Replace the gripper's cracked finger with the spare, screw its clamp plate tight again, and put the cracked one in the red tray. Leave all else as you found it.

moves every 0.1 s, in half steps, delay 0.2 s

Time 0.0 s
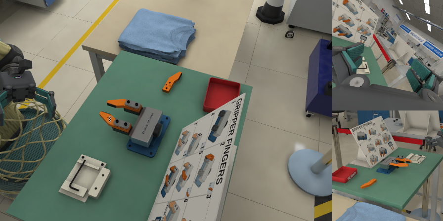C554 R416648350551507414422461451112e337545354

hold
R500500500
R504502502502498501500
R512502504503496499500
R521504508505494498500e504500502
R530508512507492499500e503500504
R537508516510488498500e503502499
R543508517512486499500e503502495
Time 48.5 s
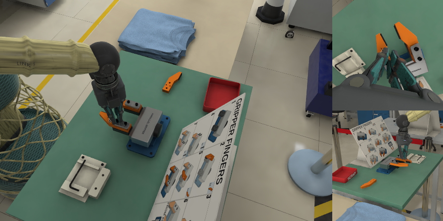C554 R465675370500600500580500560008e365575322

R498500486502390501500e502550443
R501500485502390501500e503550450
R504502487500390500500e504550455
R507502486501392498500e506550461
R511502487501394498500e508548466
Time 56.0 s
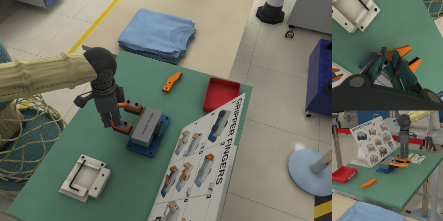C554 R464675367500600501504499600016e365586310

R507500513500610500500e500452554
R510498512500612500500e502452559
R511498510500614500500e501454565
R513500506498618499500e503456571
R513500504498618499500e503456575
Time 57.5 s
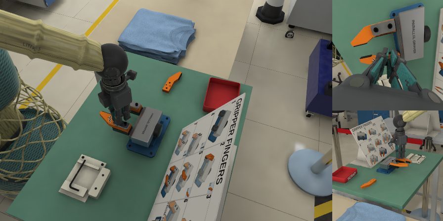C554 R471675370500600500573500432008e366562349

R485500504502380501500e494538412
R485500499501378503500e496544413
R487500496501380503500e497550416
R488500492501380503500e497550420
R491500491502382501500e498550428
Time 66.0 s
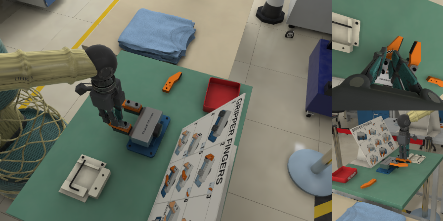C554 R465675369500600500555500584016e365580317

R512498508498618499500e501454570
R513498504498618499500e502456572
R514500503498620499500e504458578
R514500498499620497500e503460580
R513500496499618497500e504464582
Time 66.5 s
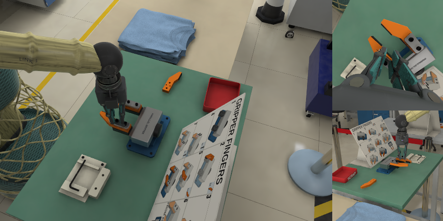C554 R468675371500600500599500489016e366568336

R513498493500608500500e505470576
R508498493500580500500e504482555
R504498496498542499483e500490531
R498500499498502499500
R496500504500464500500
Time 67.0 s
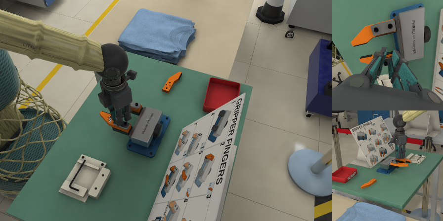C554 R471675370500600500560500420016e367562352

R492500507500422500500e495520442
R487500507502392501500e495530420
R486500506502380501500e494536412
R486500502502378501500e496540413
R485500499502378501500e498546414
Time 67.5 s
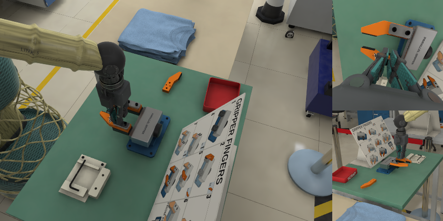C554 R469675371501600499598499480008e365566338

R487500496501380503500e498550419
R490500493501382503500e499554426
R492500489501384503500e501554431
R495500488502388501500e502552438
R497500487502390501500e503550445
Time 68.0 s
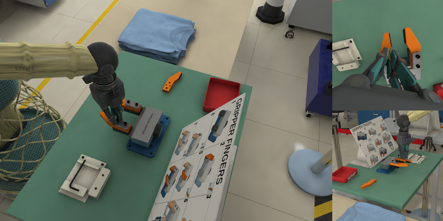C554 R465674370500600499561500579008e364579318

R502500487502390501500e504552451
R504500487502390501500e506550456
R508502488500390500500e508550462
R510502489501394498500e509546469
R511502492503394499500e509544473
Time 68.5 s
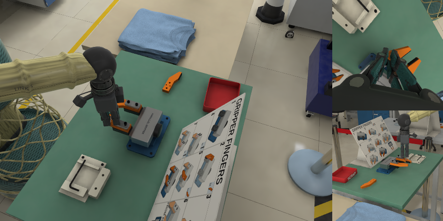C554 R464674366499600500465500594008e365592305

R514502494500396500500e512544477
R515502496500396500500e514544480
R516502499503394499500e514540485
R517502502503398499500e515538487
R513502504501418498500e513530491
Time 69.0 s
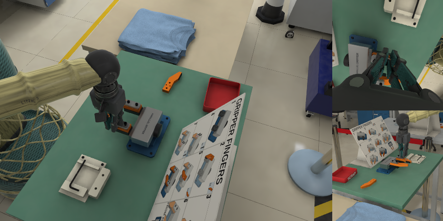C554 R467674363499600500403499523008e368603299

R511502505501444498500e509520496
R506502505501470498500
hold
hold
R500502504500516500510
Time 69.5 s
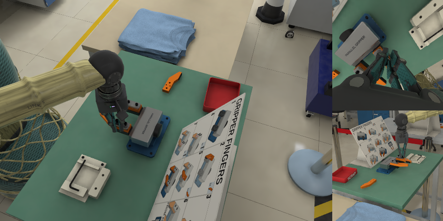C554 R469674363500600500402499478008e370607298

R498502504500536500508
R494502504501566498500e490482502
R487498503501592498500
R485498504500604500500e484464510
R487498507500604500500e488464516
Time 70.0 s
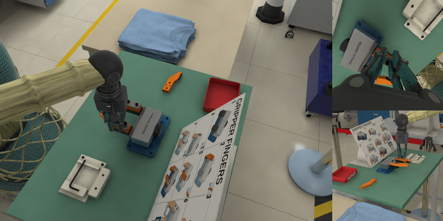C554 R467675364500600500403500523016e368603299

R489500508500606500500e488462519
R490498511498604499500e490458524
R491498513498606499500e493456528
R496500513500608500500e495456533
R500500513500608500500e496454538
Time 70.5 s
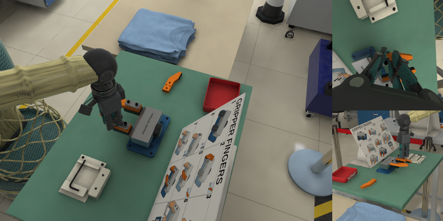C554 R464675366500600500465500594016e365592305

R502498514500608500500e498454544
R504498515500610500500e498452548
R505498512498610499500e498452553
R508500511498612499500e500452558
R511500510500614500500e501454565
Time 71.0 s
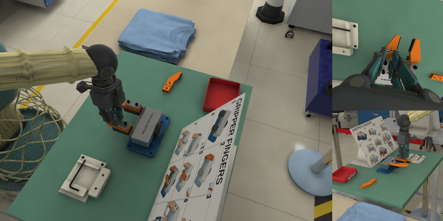C554 R465675370500600500562500579016e365579317

R514498507500618500500e503454571
R515498505498620499500e503456575
R515500501499620497500e504458578
R513500496499620497500e503462580
R513498493498620499500e504464582
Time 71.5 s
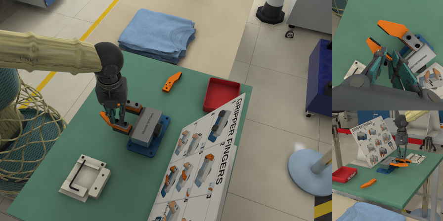C554 R469675371500600500598500481016e366568336

R510498494500600500500e504474569
R506500496500566500484e502480555
R502500496498524499500
R499500502498486499500
R495500506500446500500
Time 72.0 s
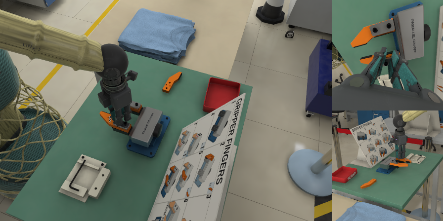C554 R471675370500600500560500420009e367561352

R489500508502408501500
R487500507502386501500e494530419
R485498504502380501500e494538412
R486498502502380501500e495544411
R486500497502380501500e495546415
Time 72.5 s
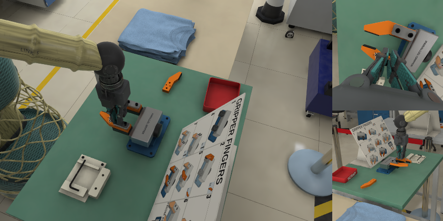C554 R468675371501600499599499490008e365567337

R487498494501380503500e497550420
R491498491501384503500e500552428
R494498490501388503500e502552434
R496498489502390501500e501550440
R499500488502390501500e502550447
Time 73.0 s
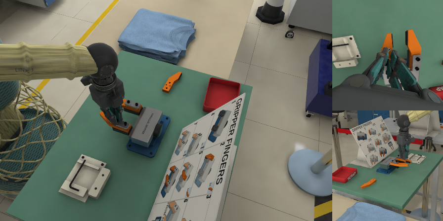C554 R464675369500600500555500584008e364579317

R502500487502390501500e503550453
R506500487502390501500e505550458
R508500488500392500500e508550462
R511500492501396498500e509546469
R513500493503396499500e511542474
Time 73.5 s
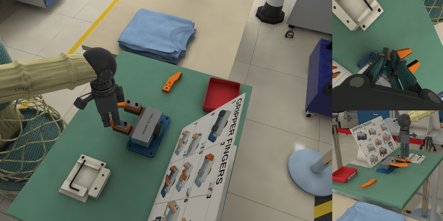C554 R464675365499600500458500591008e365593305

R513500496502396501500e512542479
R514500498500396500500e513542482
R515502501501396498500e514540485
R514500503503404499500e514534489
R512500504502428501500e512524495
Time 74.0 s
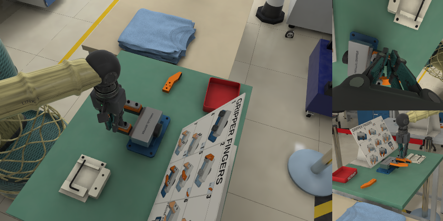C554 R467674363500600500401500515008e368603299

R508500506500456500500e508516497
R504498504501480498500
R502494505
R500494504
R501496503
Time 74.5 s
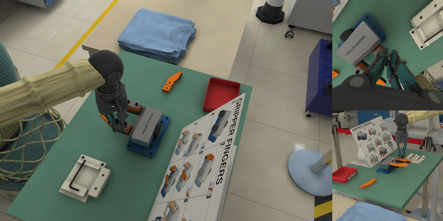C554 R469674363500600500403500477008e370607298

hold
hold
R499502502
R499506502500500500510
R499506502500500500508
hold
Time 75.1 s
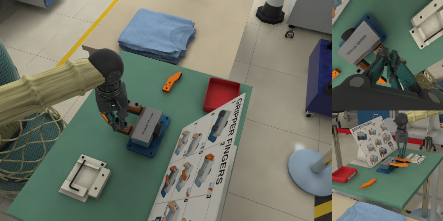C554 R469674363500600500402500478008e370607298

hold
R502498501
R502488501500498500500
R502476501499494497518
R504472502494478486500
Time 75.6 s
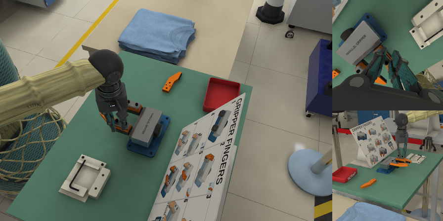C554 R469674364500600500402500478016e370607298

R505476503487462473500e477486488
R504480504480450468500e472488484
R506482505477446466500e470486485
R508480506472446466500e470484488
R508478506469448469500e472484488
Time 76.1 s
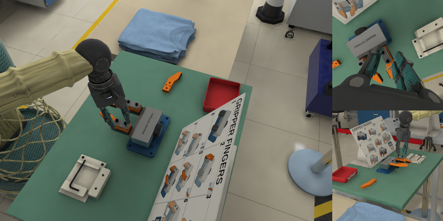C554 R470668364520598492415513449034e364603296

R506480505463450471500e477482493
R506482505461452471500
R506486505461456474500
R505494503466464479500
R504512502479480488500e497502496
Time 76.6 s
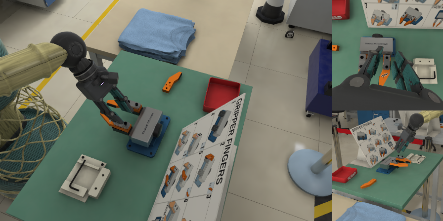C554 R472663366553582479453508412034e358597295

R502526501e505514494
R502520501498498499500
R500506500
hold
hold
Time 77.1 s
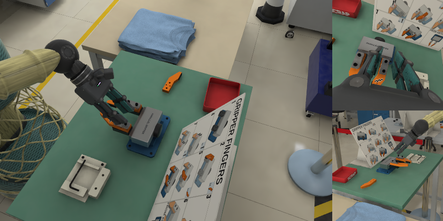C554 R473666366562575477466499406034e358598294

R501508498
R501516498
R501520498
R501522498
R500522500
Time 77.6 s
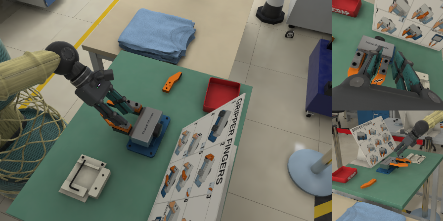C554 R473668365562575477465499406034e358599294

R499522502e505514494
R499516502502500501500
R500510500
R500504500
hold
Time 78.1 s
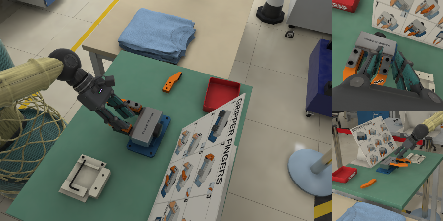C554 R473673365562575477465500406034e359602293

hold
R500500500500500500466
hold
R499498502
hold
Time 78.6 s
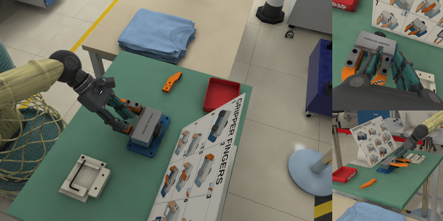C554 R473674365562575477465500406022e359602293

hold
R500500500
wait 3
R500494500
R500490500
R499490502
R499492502
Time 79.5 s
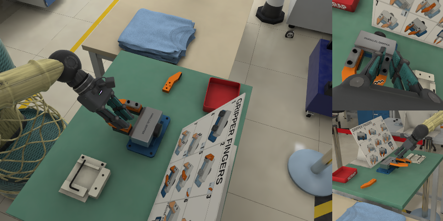C554 R473673365562575477465500406021e359601293

hold
R499490502
R499492502
R500498500
R500498500
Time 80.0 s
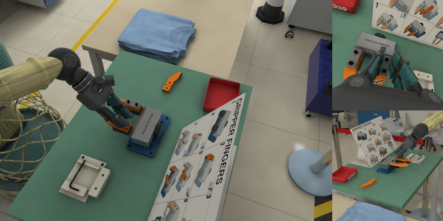C554 R473671365562575477465500406021e358600293

R500494500
R499482502
R500470500e493492501
R503454495e487490498
R505452485e484488496
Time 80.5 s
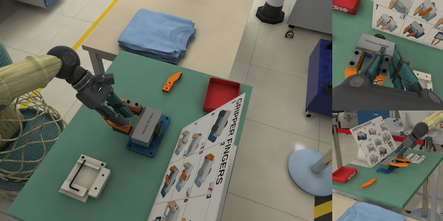C554 R473669365562575477465500406021e357599294

R513480464e484502488
R523514445e488522479
R528542429e492536471
R529548423e490538471
R528548425499500497500e490540471
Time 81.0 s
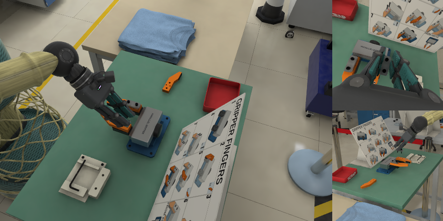C554 R477665356562575477465500406021e354602289

R529550427e493540474
R527550433e495536478
R521550444e496534480
R512542466e502526487
R504534488e504516496
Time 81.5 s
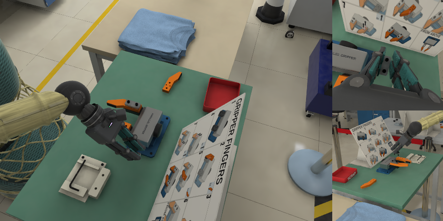C554 R484678336562575477465500406021e352612283

R500518500e504508500
R498506504
hold
hold
hold
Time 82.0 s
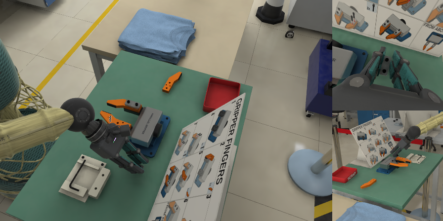C554 R485684333562575477465500406021e353614282

hold
hold
hold
R501498503
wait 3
R498508499
R498516499
R497522501
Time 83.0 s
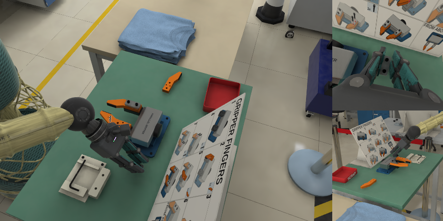C554 R485685334562575477465500406021e353614282

R497524501501500503500
R499524502
R500522500e506516496
R500518500
R500512500
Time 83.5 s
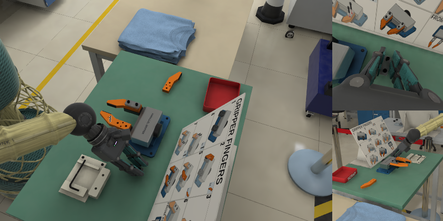C554 R485691334561576477465500406021e354617282

hold
R499504502
R500504500
hold
R500500500
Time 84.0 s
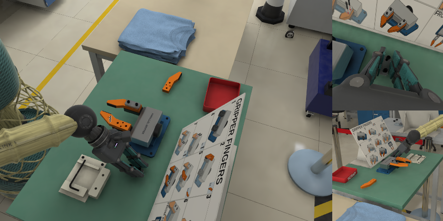C554 R485692334561576477465500406021e355618282

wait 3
R500500500500500500513
hold
hold
R501500503
hold
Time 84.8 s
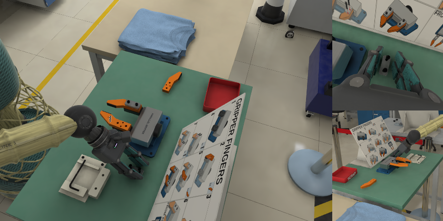C554 R485692333561576477465500406034e354618281

hold
hold
R500486500498500499508
R500466500
R499440502e487476503
R498422508e486468506
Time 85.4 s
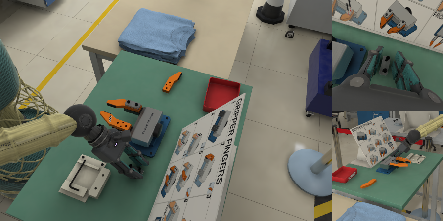C554 R485689333562575477465500406042e354616282

R491420522e488464510
R481430542e491464513
R468450564e500466518
R462464581e506466523
R457474590e511464528
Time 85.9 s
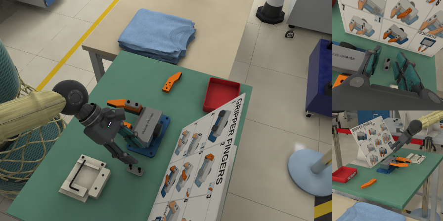C554 R481671342562575477465500406042e351607285

R456476592e514466529
R457480586e515468528
R464492572500500500500e516476526
R480512544
R494526517
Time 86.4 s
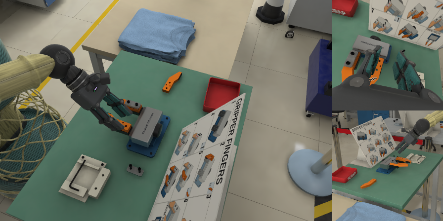C554 R470665365562575477465500406042e355598292

R499520502
hold
hold
R500500500
hold
